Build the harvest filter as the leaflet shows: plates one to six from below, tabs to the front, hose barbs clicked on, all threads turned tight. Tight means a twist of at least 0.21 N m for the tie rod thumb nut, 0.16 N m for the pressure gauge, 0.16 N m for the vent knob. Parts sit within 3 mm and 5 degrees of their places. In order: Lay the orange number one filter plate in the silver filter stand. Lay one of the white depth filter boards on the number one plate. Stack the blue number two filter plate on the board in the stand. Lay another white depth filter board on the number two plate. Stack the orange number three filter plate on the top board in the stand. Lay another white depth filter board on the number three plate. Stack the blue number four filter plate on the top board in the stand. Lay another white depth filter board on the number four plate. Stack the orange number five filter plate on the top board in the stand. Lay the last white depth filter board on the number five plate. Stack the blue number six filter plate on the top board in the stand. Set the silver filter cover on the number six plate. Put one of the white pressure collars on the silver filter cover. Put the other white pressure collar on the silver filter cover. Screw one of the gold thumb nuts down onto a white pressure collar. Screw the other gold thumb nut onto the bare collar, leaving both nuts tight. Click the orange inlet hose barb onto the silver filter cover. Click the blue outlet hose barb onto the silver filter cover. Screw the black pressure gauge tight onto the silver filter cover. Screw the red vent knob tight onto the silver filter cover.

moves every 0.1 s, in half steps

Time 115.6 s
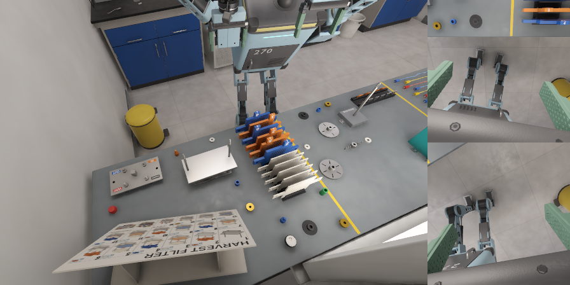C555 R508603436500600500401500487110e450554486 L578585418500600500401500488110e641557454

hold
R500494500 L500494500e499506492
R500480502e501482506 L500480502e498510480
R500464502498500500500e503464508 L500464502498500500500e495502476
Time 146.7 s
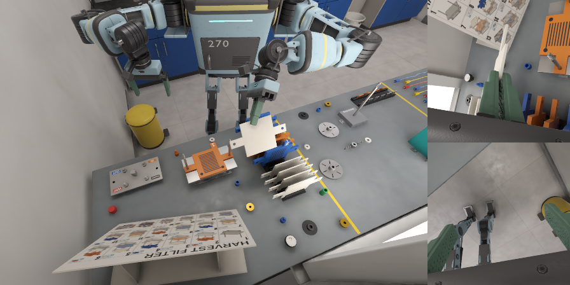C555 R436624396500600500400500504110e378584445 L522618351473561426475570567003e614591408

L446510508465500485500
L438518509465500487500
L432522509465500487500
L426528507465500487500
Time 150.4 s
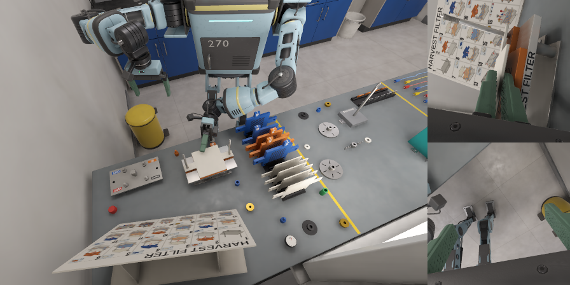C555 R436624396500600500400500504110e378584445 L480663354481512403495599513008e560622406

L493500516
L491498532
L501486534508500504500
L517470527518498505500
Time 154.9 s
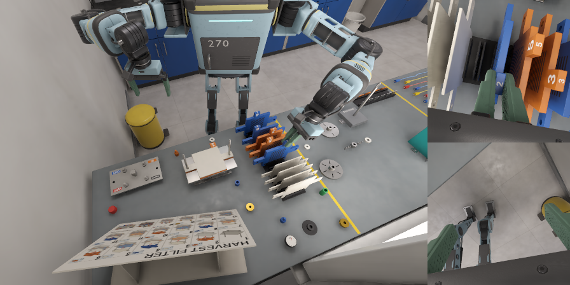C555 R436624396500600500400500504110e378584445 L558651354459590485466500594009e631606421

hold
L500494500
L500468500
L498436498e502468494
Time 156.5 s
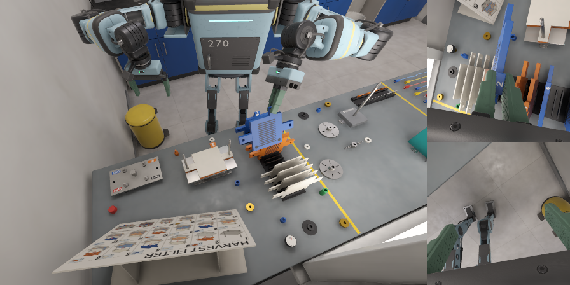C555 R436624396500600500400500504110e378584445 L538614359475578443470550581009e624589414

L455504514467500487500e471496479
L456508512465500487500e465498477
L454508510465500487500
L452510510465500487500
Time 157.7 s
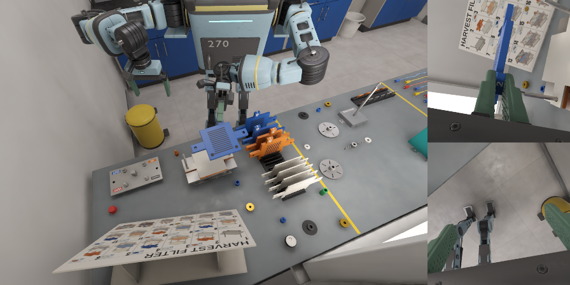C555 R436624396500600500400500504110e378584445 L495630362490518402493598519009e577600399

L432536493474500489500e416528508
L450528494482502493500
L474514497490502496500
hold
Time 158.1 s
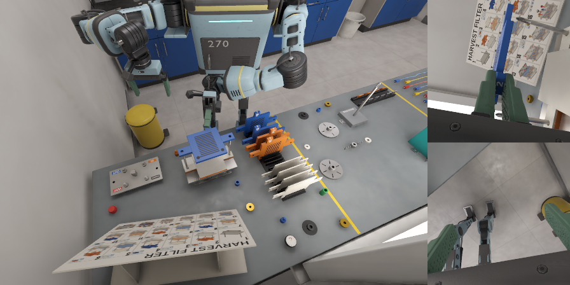C555 R436624396500600500400500504110e378584445 L486635362490507401497600507009e563605400

hold
hold
hold
L500508500498498500500
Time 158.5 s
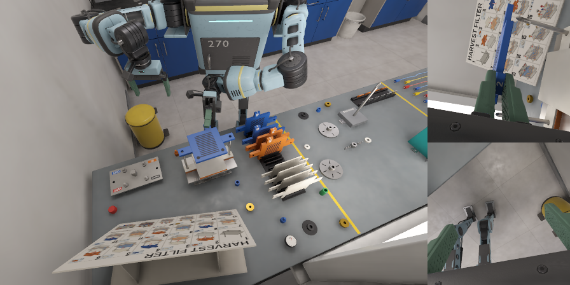C555 R436624396500600500400500504110e378584445 L486635362490507401497600507009e563605400

L502516500
L500520500498500498500
L500520500
L500532502
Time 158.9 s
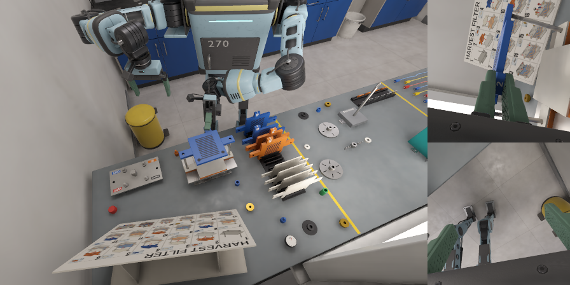C555 R436624396500600500400500504110e378584445 L487640362491506401498600506009e562608401

L500546500502500500500
L500560500e488530511
L502572500e487536515
L502568500e489538515
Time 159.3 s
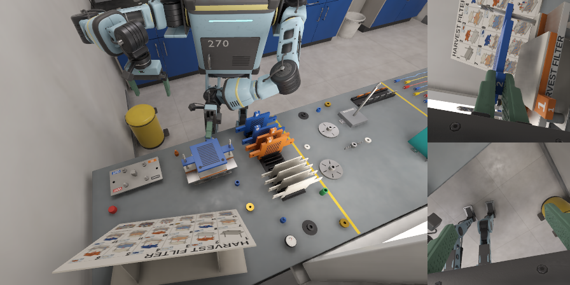C555 R436624396500600500400500504110e378584445 L487654362491506401497600506009e560615403

L500556500e491532512
L500540500
L500526500
L500512500
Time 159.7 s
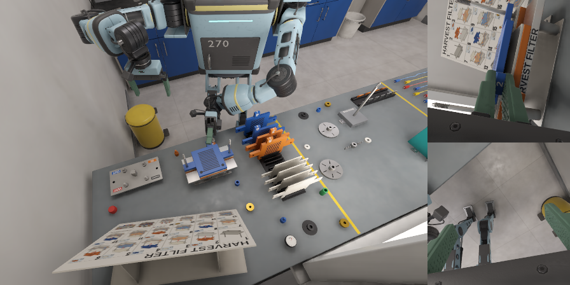C555 R436624396500600500400500504110e378584445 L487662362491507401498600507009e559620406

L500504500
hold
hold
L500500500500500500510
L500498500500500500506
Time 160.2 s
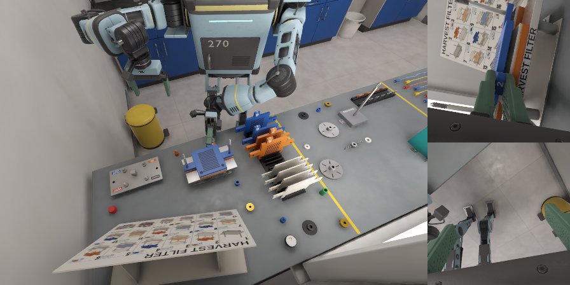C555 R436624396500600500400500504110e378584445 L486662362491506401497600507016e559621406

L500500504
L495504518
L489498530
L495488532508500504500
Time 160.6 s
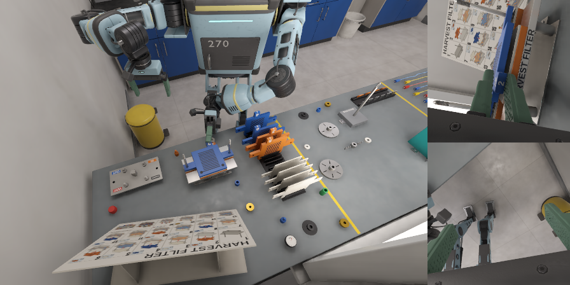C555 R436624396500600500400500504110e378584445 L486662365491506401498600507015e558622406

L511474524518500507500
L528460507524502511500e551462478
L538452496529502513500e565454475
L542448490533502515500
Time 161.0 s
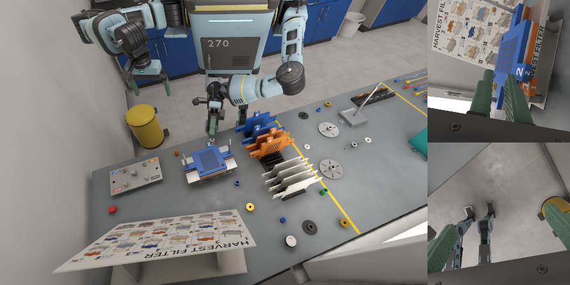C555 R436624396500600500400500504110e378584445 L491654368489523403490597524015e568615402

L542450490533500515500
L542448490531500513500
L542448492533502513500
L544450490533502515500e574460501
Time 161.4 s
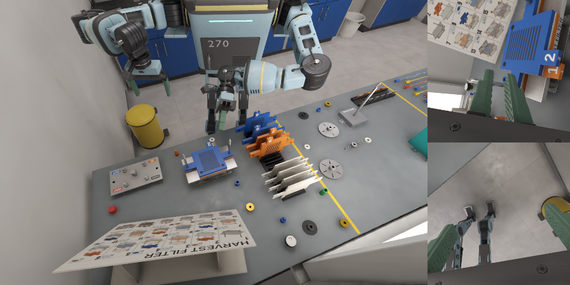C555 R436624396500600500400500504110e378584445 L500642366484545412481586547015e584607400

L546454488531502515500e572462505
L547462484531502515500e573468511
L551470480533502515500
L557478474533502513500
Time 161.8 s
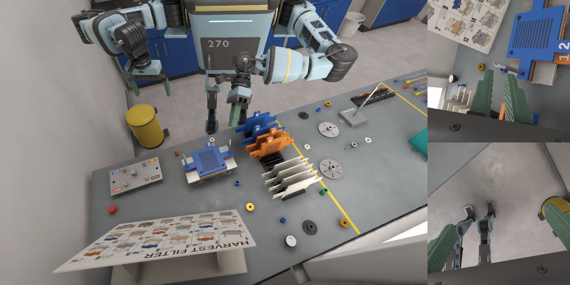C555 R436624396500600500400500504110e378584445 L511634362477563426474569567015e601600403

L563486469533502513500
L567492465533500515500
L570500461533500515500
L574506459533502515500
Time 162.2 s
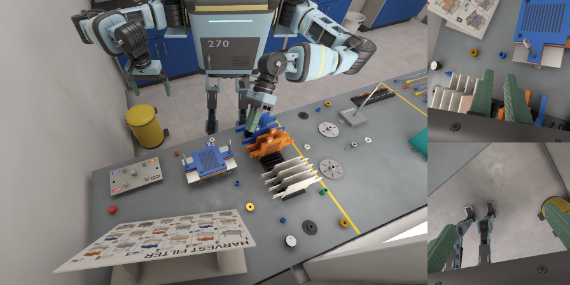C555 R436624396500600500400500504110e378584445 L525632354469577444468548582015e616597409

L574508457533502515500
L574508457531502515500
L574510459531502513500
L574512459533502513500
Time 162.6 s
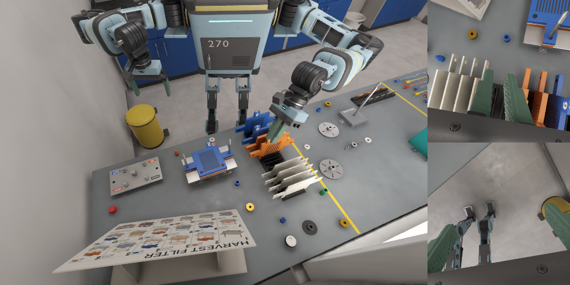C555 R436624396500600500400500504110e378584445 L542633345460584464466523591015e623598413

L570518459533502513500e498502500
L557540468526502511500e492512496
L541562476516500507500e490524496
L521568487508500504500
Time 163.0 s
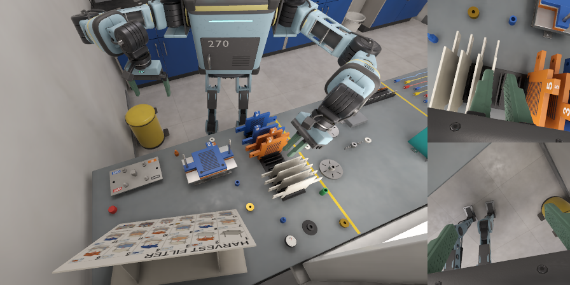C555 R436624396500600500400500504110e378584445 L554642337453586481466502594015e622601413

L506554496
L500532500
hold
hold
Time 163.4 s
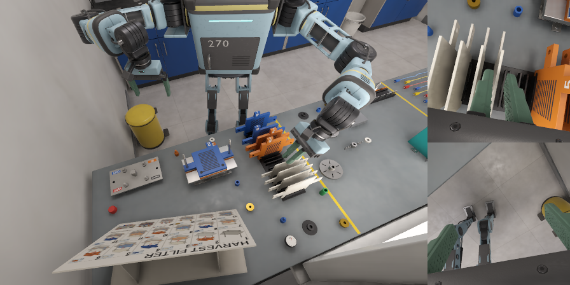C555 R436624396500600500400500504110e378584445 L555650336452586482466501594015e621605413

hold
L502512500502500500500
L502526500504500500500
L500532500
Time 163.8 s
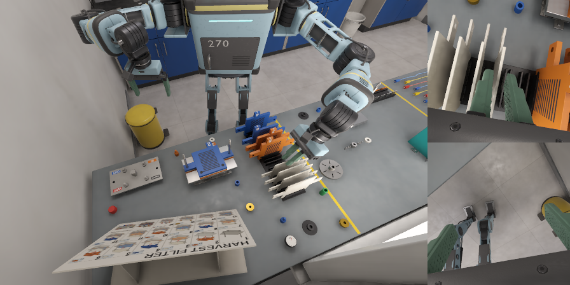C555 R436624396500600500400500504110e378584445 L555653336452586484466499594015e620606413

L500528500
L500518502
hold
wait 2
L500500498500500500485
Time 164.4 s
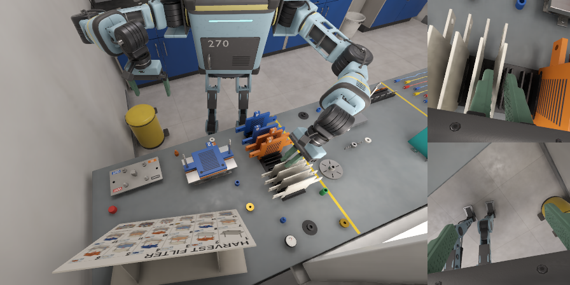C555 R436624396500600500400500504110e378584445 L555656337452586484466499594015e620608413

hold
hold
hold
L500484500
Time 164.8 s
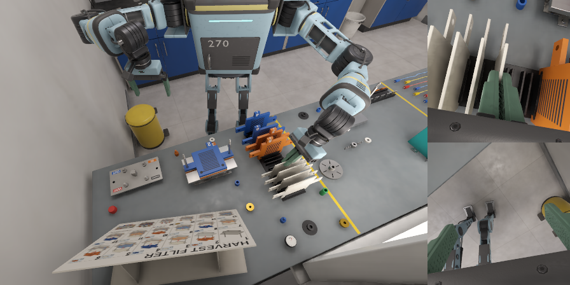C555 R436624396500600500400500504110e378584445 L555656336452586484466499594003e620608413

L500454500
L498424500
L494406500e502454492
L490398498e498448490
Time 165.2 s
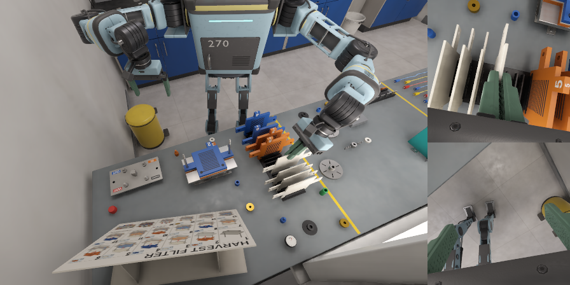C555 R436624396500600500400500504110e378584445 L555641336452586483466499594003e620601412

L488396499498500500500e494452490
L478406503490500498500e498460496
L464424510480500493500e502464500
L455450516472500489500
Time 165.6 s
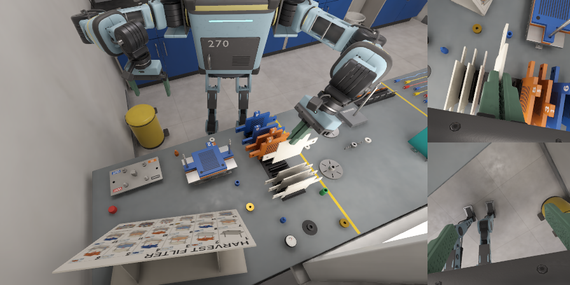C555 R436624396500600500400500504110e378584445 L550621337454586476466508594003e620592411

L453476518467500487500
L453494518465500487500
L453496518466500489500
L453498518465500487500
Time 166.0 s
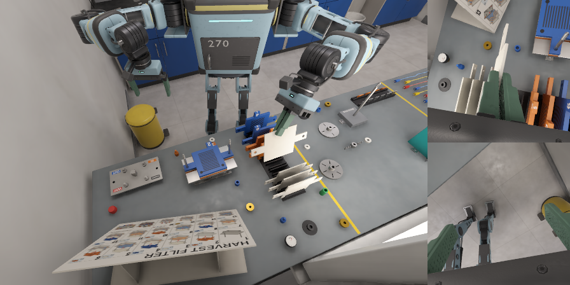C555 R436624396500600500400500504110e378584445 L539618341462581454468535588003e621590412

L453500518465500487500
L453502518467500487500
L453502518467500487500
L451504518465500485500
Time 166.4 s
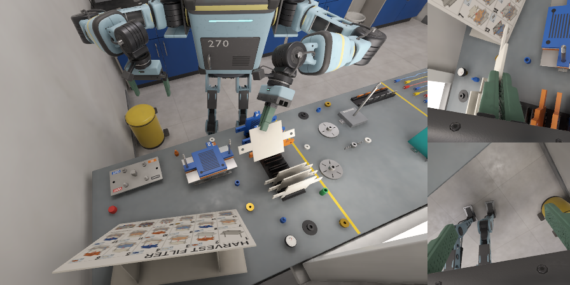C555 R436624396500600500400500504110e378584445 L529618346470569435472559576003e617591409

L451504516465500485500e463504480
L447508514465500487500e455508478
L441512515465500487500e447516476
L433520515465500487500e431524473
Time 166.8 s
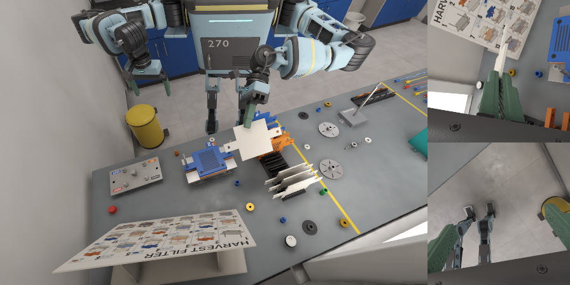C555 R436624396500600500400500504110e378584445 L517620349475552418479579557003e607593404

L425526513465500487500e419530473
L418532512465500487500e407534478
L412534510467500487500e399534482
L410540510467500487500e393536491
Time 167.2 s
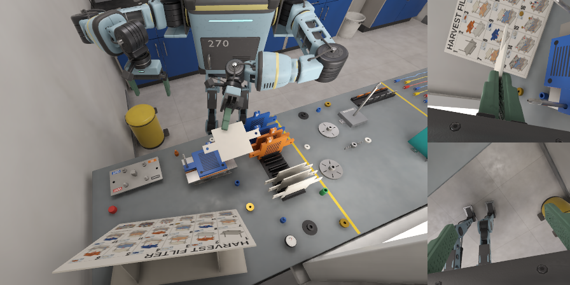C555 R436624396500600500400500504110e378584445 L499627352479532408487593535003e587600400

L412540508470500489500e396536499
L422534507474500491500e408530506
L438532507480500491500
L460518504486500495500
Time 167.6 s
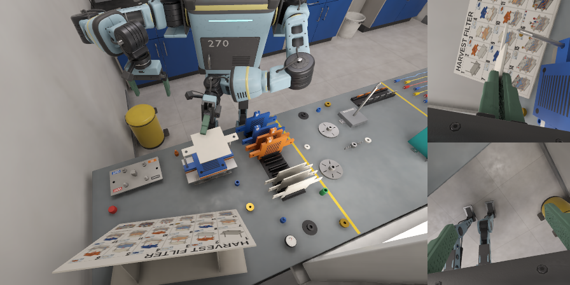C555 R436624396500600500400500504110e378584445 L482634354482514403494599515003e567607400

L484508503
L498500500
hold
hold
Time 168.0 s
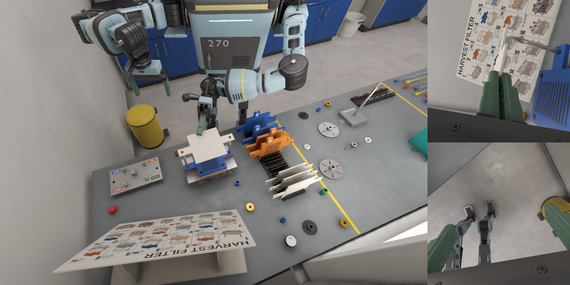C555 R436624396500600500400500504110e378584445 L480635354481512402495599513003e564608401

L502508500500500498500
L502516500
L502520500500500498500
L500520500
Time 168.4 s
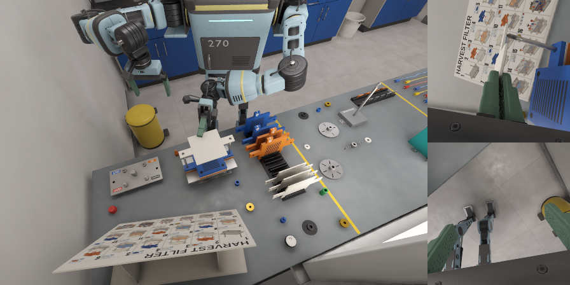C555 R436624396500600500400500504110e378584445 L480638354482512402496599513003e564609401

L500526500
L500534500
L500552500e492524506
L502564498e490528508
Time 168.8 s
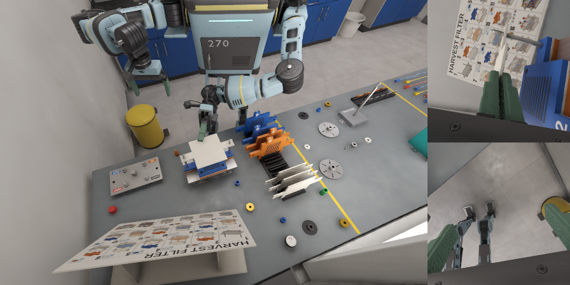C555 R436624396500600500400500504110e378584445 L480646354482512402496599513003e563614403

L502560500
L500550500
L500538500
L500526498
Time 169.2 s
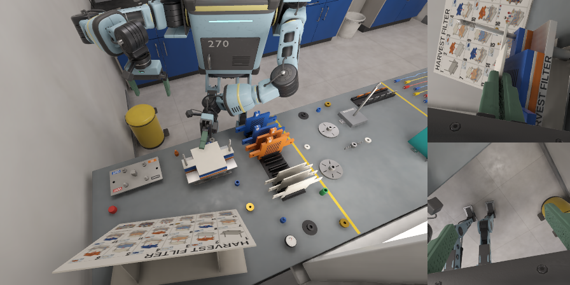C555 R436624396500600500400500504110e378584445 L480658354482512402496599513003e561620405

L502514500
L502504500
hold
hold
L500500498500500500510
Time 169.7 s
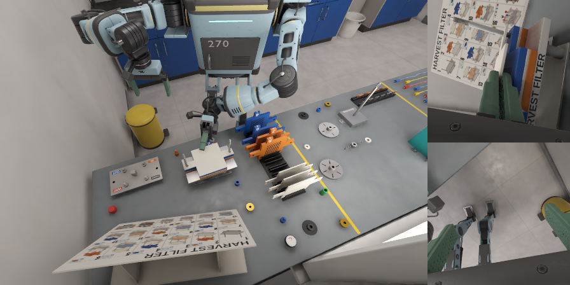C555 R436624396500600500400500504110e378584445 L480659354482512402496599513003e561621406

L500500498500500500506
hold
hold
L496502508
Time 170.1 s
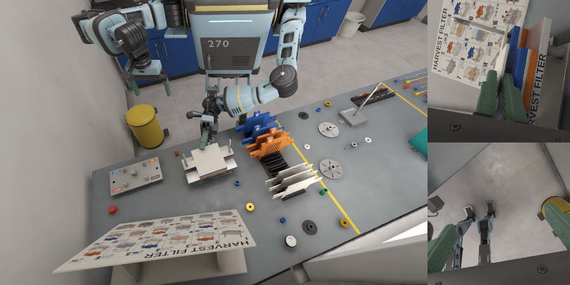C555 R436624396500600500400500504110e378584445 L480659354482512402496599512007e561621405

L491502524
L494494538504500502500e498496500
L504482540512500503500
L519468529520500507500
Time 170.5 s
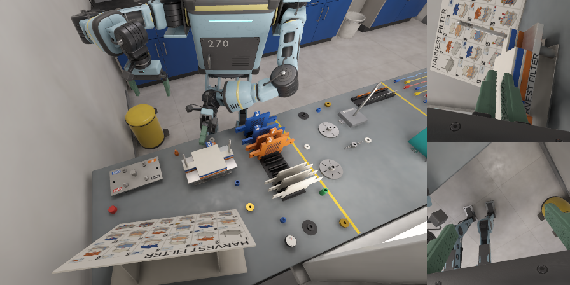C555 R436624396500600500400500504110e378584445 L480656362481518403494598519008e562620405

L535460521528500511500
L543452516533498513500
L545450514533498513500
L543450516532500511500e562464489
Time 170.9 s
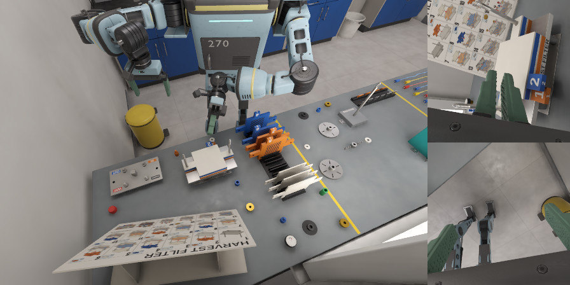C555 R436624396500600500400500504110e378584445 L490646365479539410486590542008e575615402

L543450516532500511500e560464491
L545452514533498513500e558470497
L547458514535498513500
L549462512534500511500
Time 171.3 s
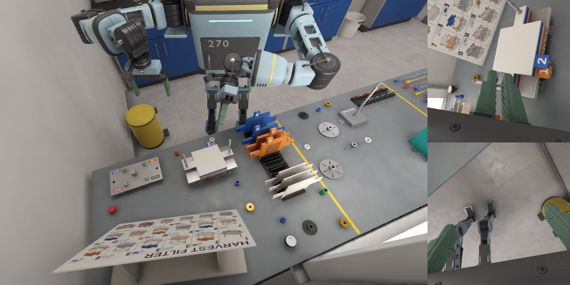C555 R436624396500600500400500504110e378584445 L500636369475559423478574563008e588608401

L554470508532500511500
L558478505533498513500
L564488505533498513500
L568496503532500511500
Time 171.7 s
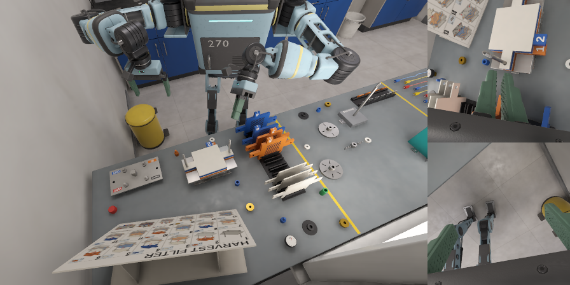C555 R436624396500600500400500504110e378584445 L513632370470573439472554579008e604605405

L572502499534500511500
L574506497534498511500
L576510497534498511500e570492539
L576510499533500513500
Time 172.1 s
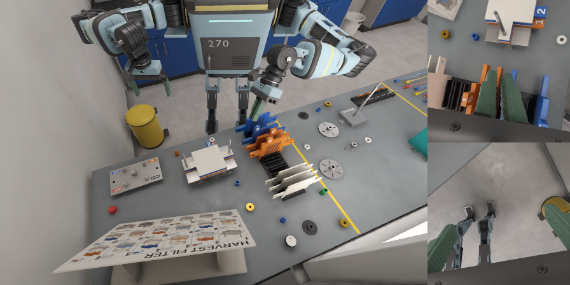C555 R436624396500600500400500504110e378584445 L530633369464584460468529590008e620604412

L576508497533500513500
L574514499532498511500
L570522499532498511500
L554534498524500509500
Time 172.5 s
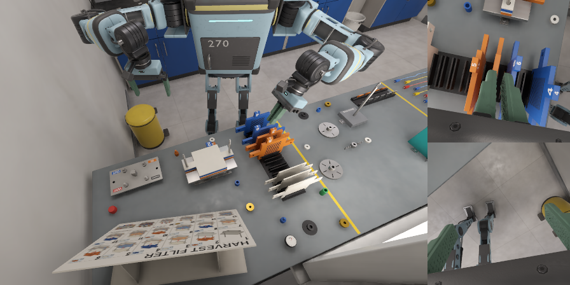C555 R436624396500600500400500504110e378584445 L546637368457588480466504594008e632604421

L530544499514500503500
L512540499
L502520500502500500500
hold
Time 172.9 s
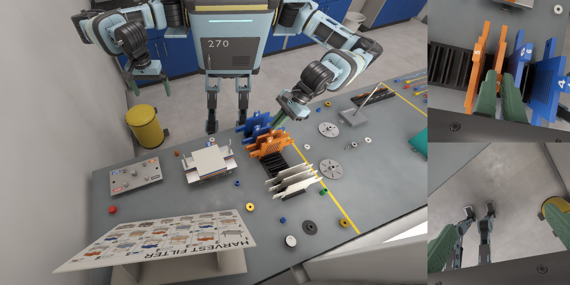C555 R436624396500600500400500504110e378584445 L548643368456588484466500594008e633607424

hold
L500500500500500500514
hold
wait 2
L502502500
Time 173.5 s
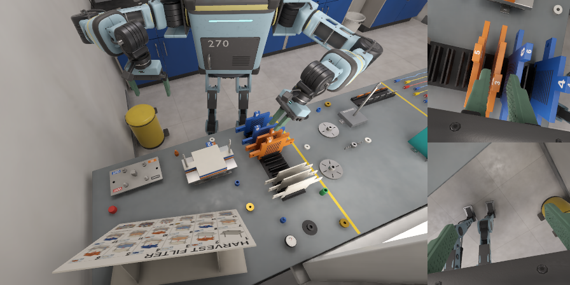C555 R436624396500600500400500504110e378584445 L548643368456588484466500594022e633607424

L502514502
L502528504
L500536502
L500534500
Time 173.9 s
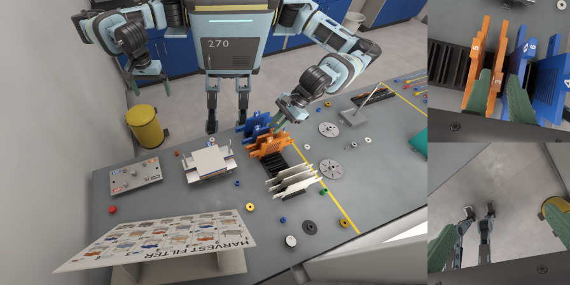C555 R436624396500600500400500504110e378584445 L548648369456588484466500594022e634609425

L500522500
L500506500498500500500
hold
hold
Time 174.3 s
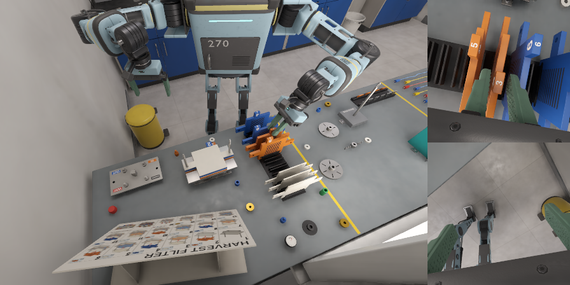C555 R436624396500600500400500504110e378584445 L548651369455588484466500594022e634611425

L500500500500500500478
hold
hold
hold
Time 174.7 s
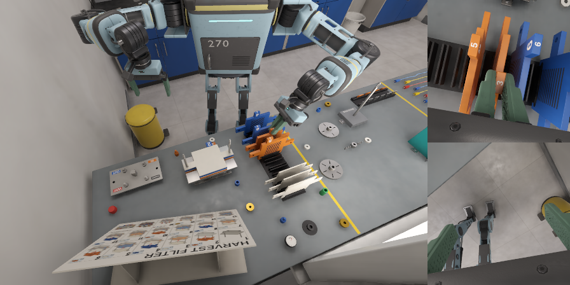C555 R436624396500600500400500504110e378584445 L548651369455588484466500594009e634611425

L500494500
L500468500e502480494
L500438498
L496412498
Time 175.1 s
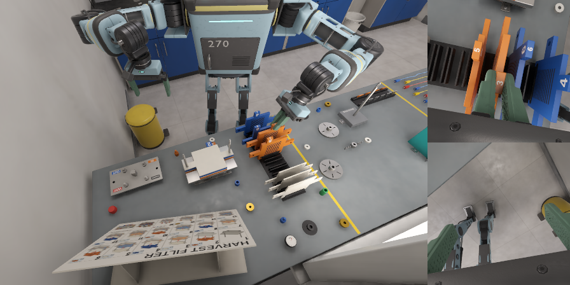C555 R436624396500600500400500504110e378584445 L549642369456588484466500594009e634607424

L492398498
L488394497498500500500
L484400497496500498500
L474416499484500495500e481456477
